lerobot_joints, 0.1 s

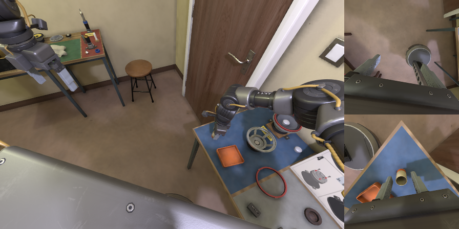R joints 81 6 -122 72 -57 1 -117, 545 -105 820, 0 0 -100, 100 9 0, 50. L joints -6 127 14 128 -70 32 141, 349 460 1208, 0 0 -100, 0 -100 0, 110. Torso joints 822. Camera 121 20 1508, 56 16 -81, 27 -96 0
{"right_j1.pos": 81.2, "right_j2.pos": 5.9, "right_j3.pos": -121.6, "right_j4.pos": 72.0, "right_j5.pos": -56.5, "right_j6.pos": 0.9, "right_j7.pos": -116.5, "right_grip.pos": 45, "left_j1.pos": -6.4, "left_j2.pos": 126.7, "left_j3.pos": 14.4, "left_j4.pos": 128.0, "left_j5.pos": -69.8, "left_j6.pos": 31.6, "left_j7.pos": 140.7, "left_grip.pos": 100, "t1.pos": 821.9}

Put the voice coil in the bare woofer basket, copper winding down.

{"right_j1.pos": 81.1, "right_j2.pos": 6.1, "right_j3.pos": -121.4, "right_j4.pos": 71.8, "right_j5.pos": -56.2, "right_j6.pos": 1.2, "right_j7.pos": -116.9, "right_grip.pos": 18, "left_j1.pos": -6.5, "left_j2.pos": 126.7, "left_j3.pos": 14.4, "left_j4.pos": 127.9, "left_j5.pos": -69.8, "left_j6.pos": 31.6, "left_j7.pos": 140.6, "left_grip.pos": 100, "t1.pos": 821.9}
